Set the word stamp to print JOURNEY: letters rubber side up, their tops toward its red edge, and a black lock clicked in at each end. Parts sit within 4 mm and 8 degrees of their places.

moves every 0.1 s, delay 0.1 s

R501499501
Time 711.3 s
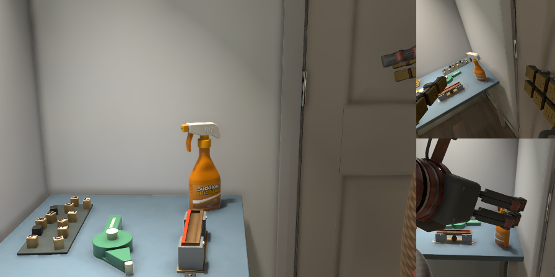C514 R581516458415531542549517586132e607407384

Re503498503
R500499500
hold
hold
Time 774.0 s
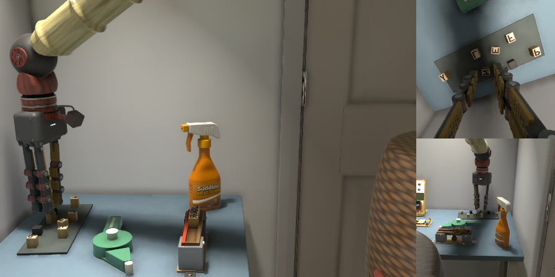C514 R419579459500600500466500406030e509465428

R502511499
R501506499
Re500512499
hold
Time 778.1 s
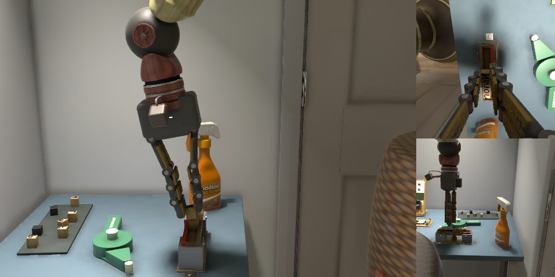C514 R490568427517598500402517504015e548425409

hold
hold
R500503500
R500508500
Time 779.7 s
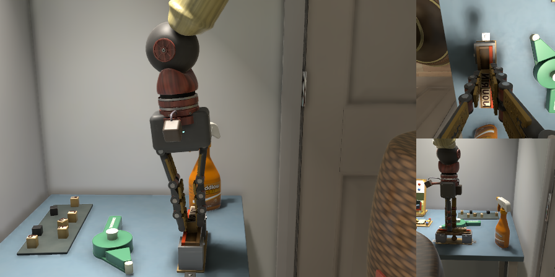C514 R490574427505600500400505505015e550426410

R502502502500500504500
hold
R501500500
hold
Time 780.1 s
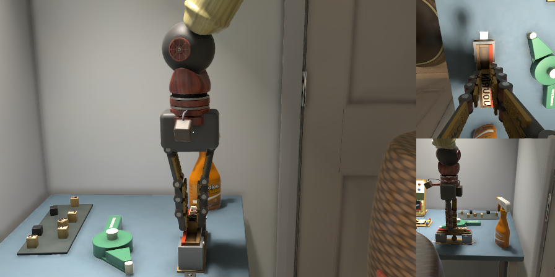C514 R491574428500600500400500505015e554424410

R501500500501500500510
R501500500500500500508
hold
hold
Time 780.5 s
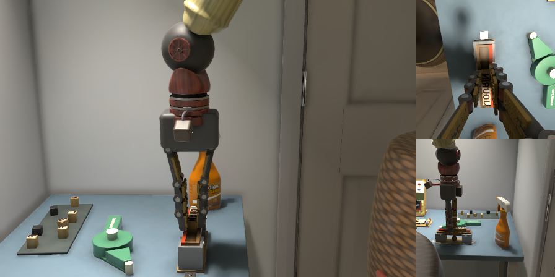C514 R491575428500600500400500505017e554424410

hold
hold
hold
R501493499
R501487499
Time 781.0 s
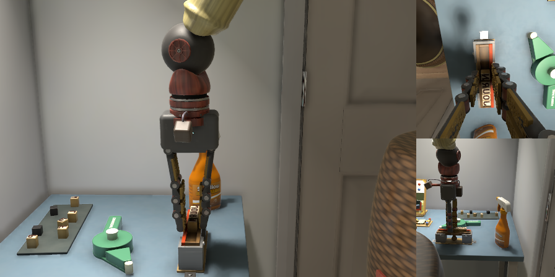C514 R491575428500600500400500505023e553425410

R499479500
R496476502500500500504
R487481505500501500500
R478490508500503500500
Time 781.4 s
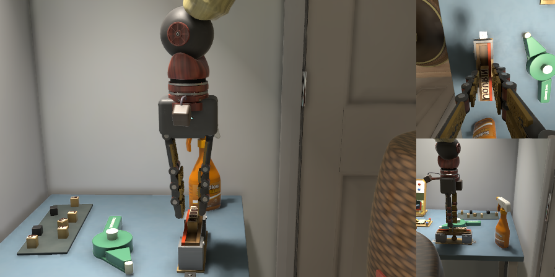C514 R490568428499600500400499505023e557421409

R466497512500505499500
R457500516500507500500
R452501518500508500500
R452502518500508501500
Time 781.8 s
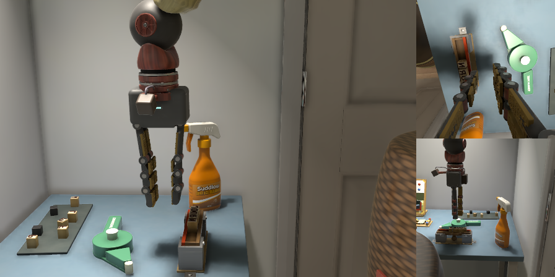C514 R476566433500600500401500511027e548424412

R451503517501508501500
R451505517501509501500
R451507517501509501500
R453509517500509501500
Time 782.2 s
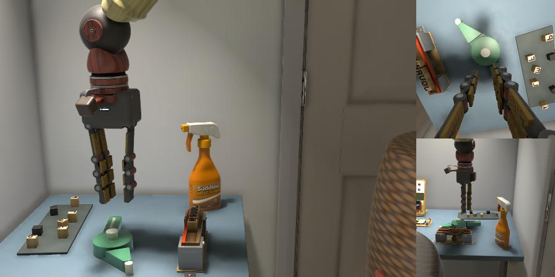C514 R457567440501600500402501522027e533434417

R457510516500508501500
R462511514501508502500
R470510510501508502500
R478508507501507501500
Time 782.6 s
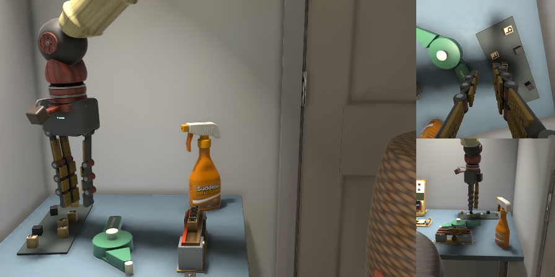C514 R435573448501600500407501536027e520448422

R485505505501504501500
R491503503500502501500
hold
R500499500
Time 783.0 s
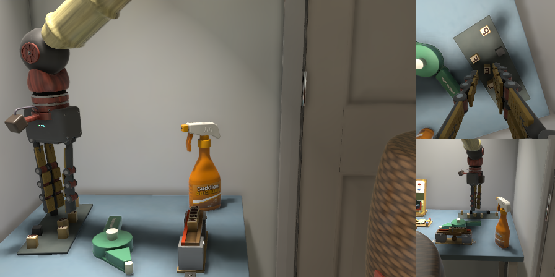C514 R428576451501600500409501542027e514455423

Re502510498
hold
hold
R501502500
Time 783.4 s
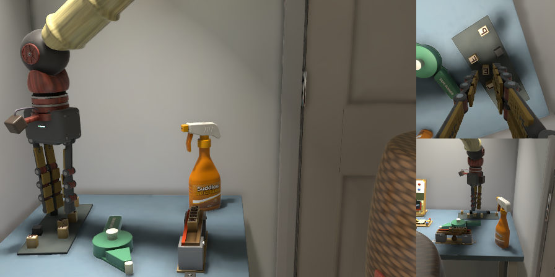C514 R427576451500600500409500542027e515456423

R501506500
R501511500
R501512500
R502511499
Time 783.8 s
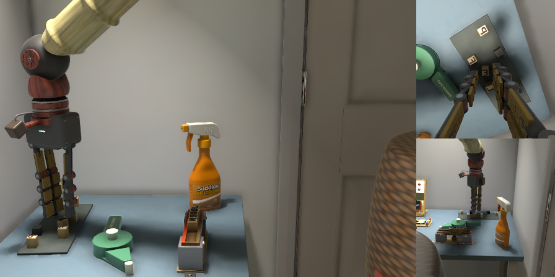C514 R427579451500600500409500542027e514458424

R502506499
R501501499
Re500508499
R501498499500500501473
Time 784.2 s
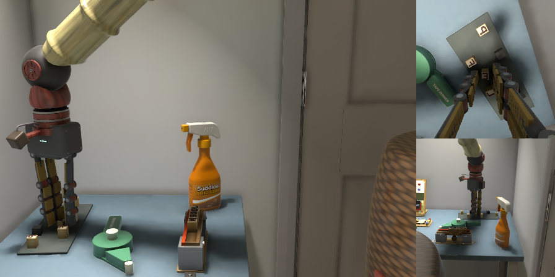C514 R427583451500600500409500542027e513460424

hold
hold
hold
hold
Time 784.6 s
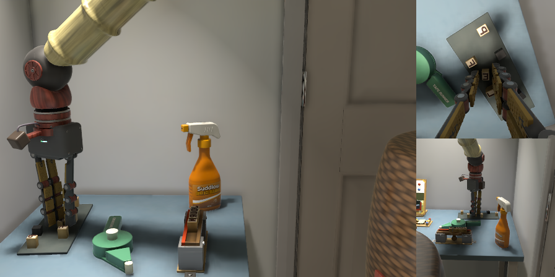C514 R427583451500600500409500542022e514460424

hold
hold
hold
hold
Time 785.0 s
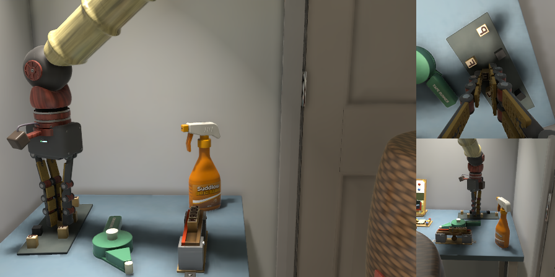C514 R427583451500600500409500542013e514460424

R501498500
hold
hold
hold
R501496499
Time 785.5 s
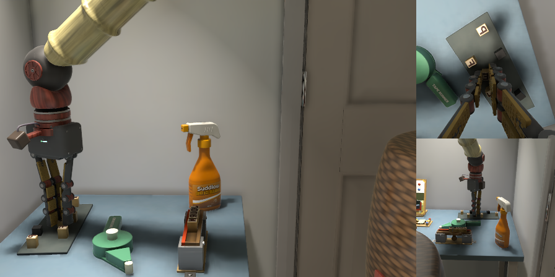C514 R427583451500600500409500542012e514460424

R501493499
R501488499
R501485499
R502485500500501500500
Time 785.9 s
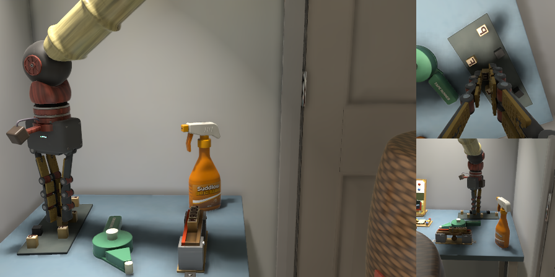C514 R427580451499600500409499542012e514459424

R503486500500505499500
R504489500500518500500
R505493500501531500500
R508498500501541500500
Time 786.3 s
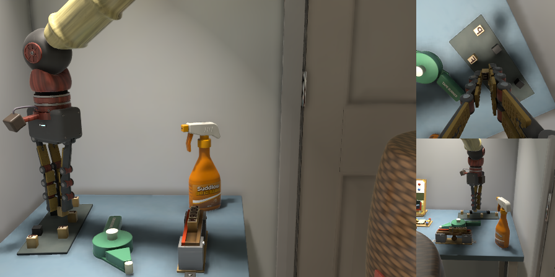C514 R428576451500600500419500558012e516455423

R508501501500544500500
R507502501500539500500
R505502500500531500500
R503505499501518500500
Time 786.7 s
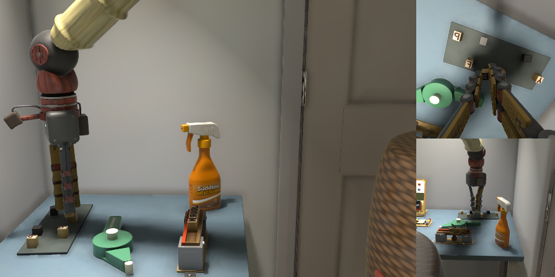C514 R431577452500600500465500594012e517454424

R502509499
R501510499
R501508500
R501506500
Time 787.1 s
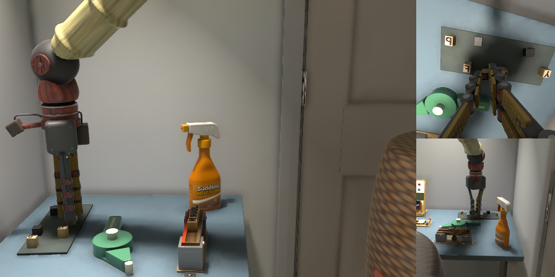C514 R431581452500600500475500597012e516456424

R501505499
R501502499
hold
hold
R501499499500500500510
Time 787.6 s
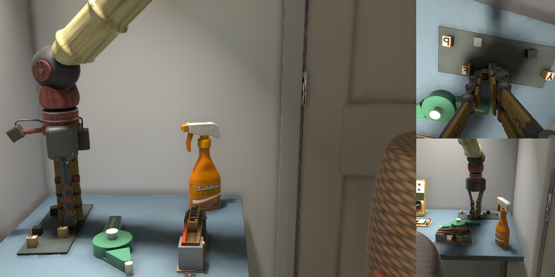C514 R431583452500600500474500597012e515457424

R501499499500500500508
hold
hold
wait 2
R501496500
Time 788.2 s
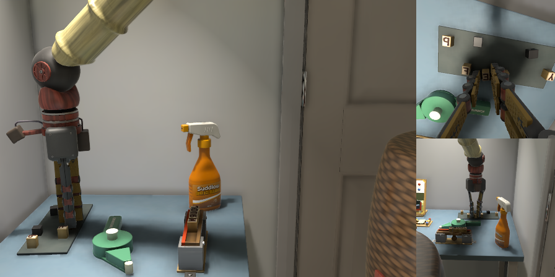C514 R431584452500600500474500597020e515458424

R501495500
R501493500
R501490499
R501488499500500500510
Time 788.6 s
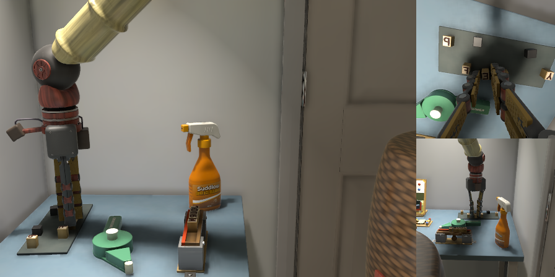C514 R431583452500600500474500597020e516457424

R501486499500499500500
R501486500500491500500
R501487500500478500500
R501490499500466500500
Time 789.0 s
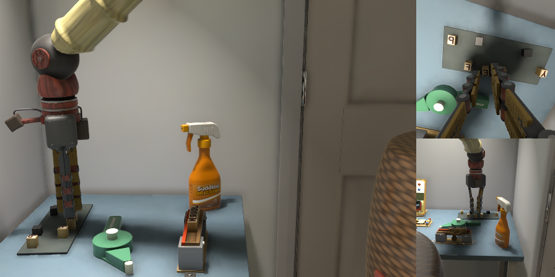C514 R431578452500600500469499595020e517454424

R501492499499455500500
R501493499499449500500
R501496500500448500500
R501498500500448500500
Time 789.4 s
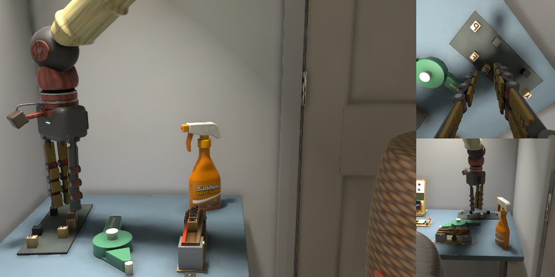C514 R431575452500600500426500567030e517452424

R501501499500448500500
R501502499500456500500
R502502499500468500500
R501500500500481500500
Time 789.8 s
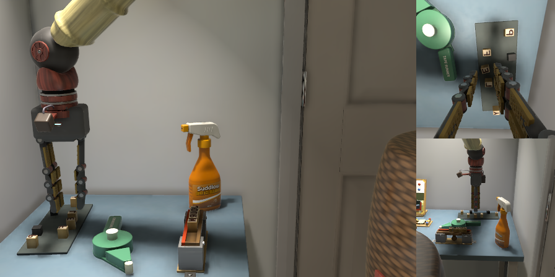C514 R431575452500600500400500498030e517452424

hold
R501498499
hold
Re501514500
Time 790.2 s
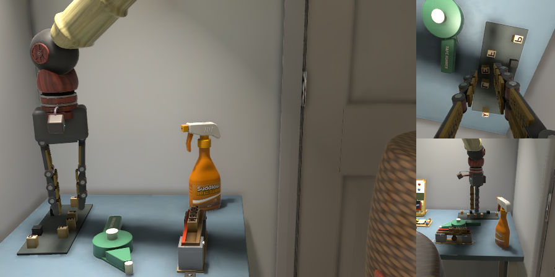C514 R431576452500600500403500474030e516452424

hold
hold
hold
R501502500
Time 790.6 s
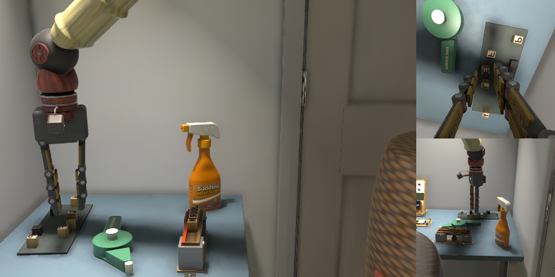C514 R431576452500600500403500475030e517453423

R501507500
R501512500
R501514499
R501511499
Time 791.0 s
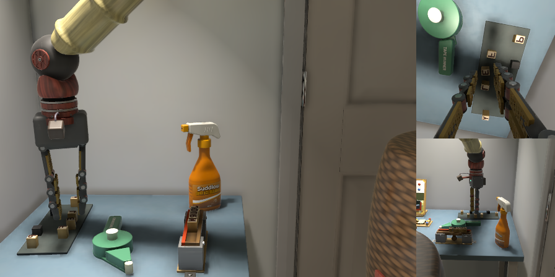C514 R431580452500600500403500475030e516455424

R501506499
R501501500
Re499511501
R501498499500499500470
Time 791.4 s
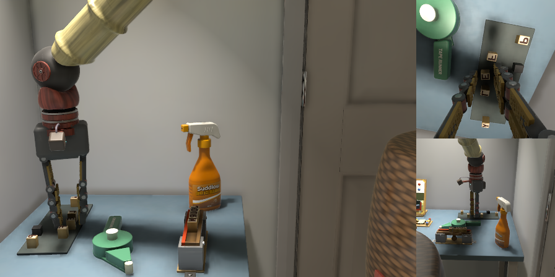C514 R431584452500600500403500475030e515458424

R501498499
hold
hold
hold
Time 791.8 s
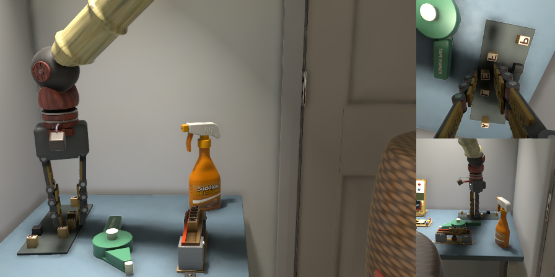C514 R431584452500600500403500474030e515459424

hold
hold
hold
hold
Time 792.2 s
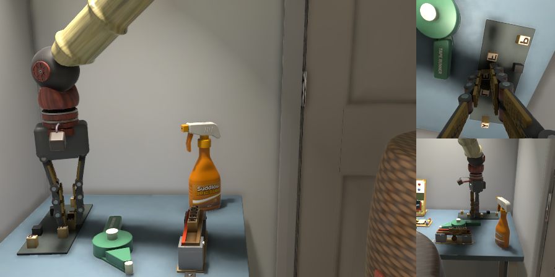C514 R431584452500600500403500474016e515459424

hold
hold
hold
R501493499
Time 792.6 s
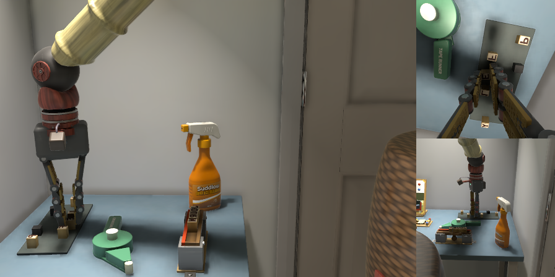C514 R431584452500600500403500474015e515459424

R501486499
R502475499
R505467498
R511464495500501500500
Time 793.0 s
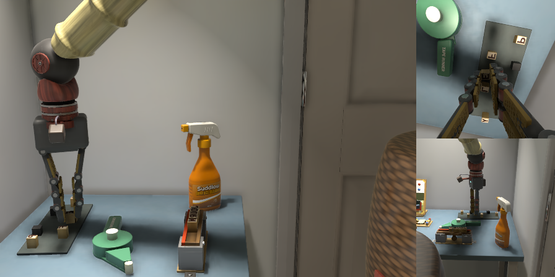C514 R431579452500600500403500474015e517455424

R520468490500502500500
R531477484500504500500
R541485480499505499500
R546493478499506499500
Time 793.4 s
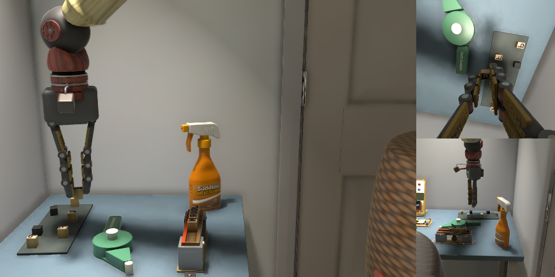C514 R439566448499600501403499477015e525442420

R547497477500506498500
R548499477500507497500
R547499477500507496500
R547499477500507494500
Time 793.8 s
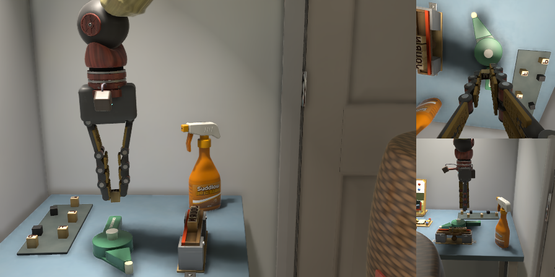C514 R459565438500600500401500486015e537431415

R547500478500506493500
R543501480500506493500
R538502482500507494500
R531502485500506494500
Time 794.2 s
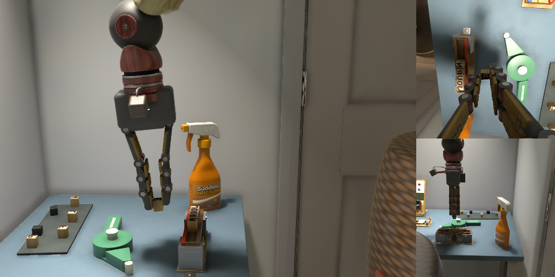C514 R478566429508600500400508496015e546425410

R524503488500505494500
R516502493500504495500
R510502496500502497500
R505500498
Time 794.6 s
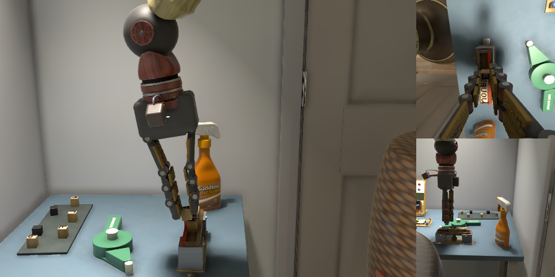C514 R488567424516599500401516504015e547424408

Re503509499
R501498500500500500500
hold
R500499500
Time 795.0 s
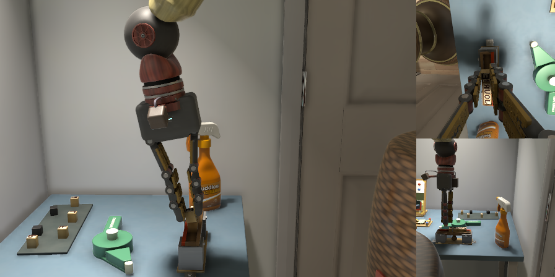C514 R490568423517599499402517504015e548425408

R500503499
R501506499
R501508499
R501507499
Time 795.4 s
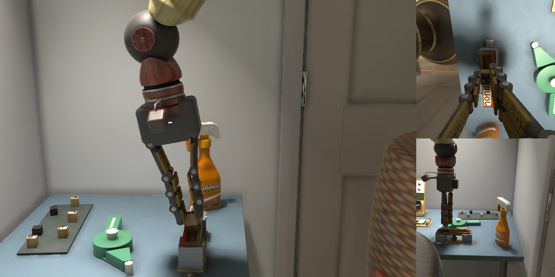C514 R489569423517599499402517504015e547426408

R502505500
R503502500
R502501500
R501501499
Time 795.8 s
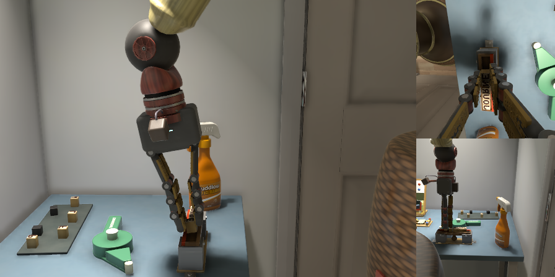C514 R490572423517599499402517504015e546427408

R499501499
R498501500500500501500
R501500502500500507500
R503500503500500513500
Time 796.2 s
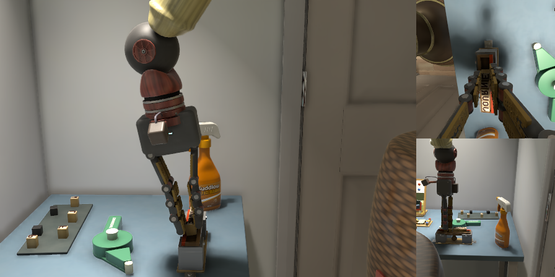C514 R489573423517599499402517504015e545428408

R504500503501501513500
R503501502500501508500
R502502501500500503500
Re505504498
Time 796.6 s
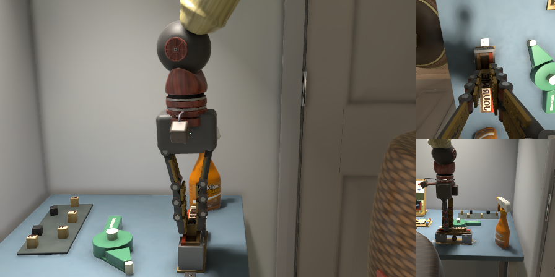C514 R490574424501600500400501505015e553425408

hold
hold
R501500500500500500510
R501500500500500500508
